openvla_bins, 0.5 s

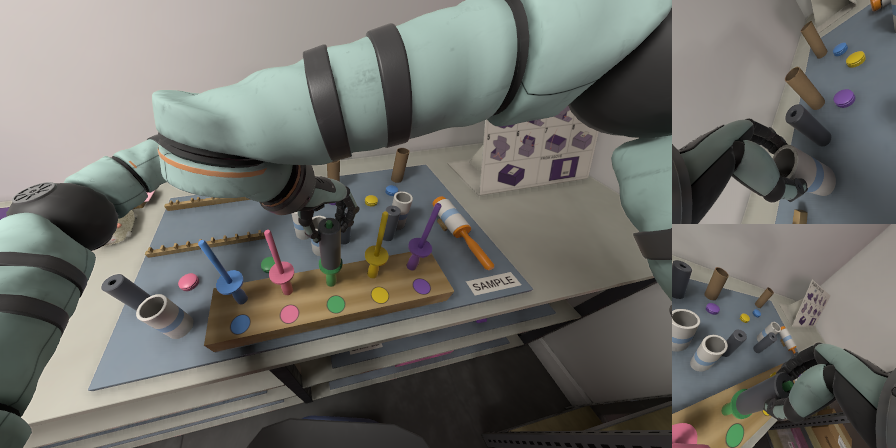R -13 8 347, 4 69 72, 80 -45 39, 29, tips 12 19 104, 18 61 105, 3 61 105. L -164 -137 648, 1 68 73, -54 62 -57, 39, tips 13 -13 104, 18 -64 105, 3 -65 105. Base. Head 3 36. Camera 1303, -1 -68 -74

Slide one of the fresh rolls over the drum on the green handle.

128 129 130 128 128 128 46 128 127 128 128 128 128 128 128 128 128 128 128 128 128 128 75 128 128 128 128 128 128 128 128 128 128 128 128 128 128
